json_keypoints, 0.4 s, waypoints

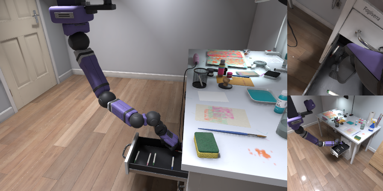R 559 -184 48, -14 17 -98, 99 0 -14, 3, tips 17 32 104, 18 64 105, 7 37 87, -8 32 78, -18 32 71. Base. Camera 610 -987 803, -20 86 -47, 98 22 -2
{"arm": {"points": [575.3, -204.9, 164.9, 547.4, -184.0, 49.5, 570.0, -184.1, 46.2], "thumb": [17.4, 32.4, 104.1], "index": [18.3, 63.9, 105.2], "middle": [6.7, 36.5, 86.7], "ring": [-8.4, 31.7, 78.4], "little": [-18.3, 31.8, 70.6]}, "base": [0.0, 0.0, 0.000]}

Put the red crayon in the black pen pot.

{"arm": {"points": [577.3, -205.2, 162.0, 547.4, -183.0, 47.3, 570.1, -183.1, 43.7], "thumb": [17.4, 32.3, 104.1], "index": [18.2, 64.2, 104.4], "middle": [6.7, 36.7, 86.9], "ring": [-8.4, 31.7, 78.1], "little": [-18.0, 32.0, 71.0]}, "base": [0.0, 0.2, 0.000]}
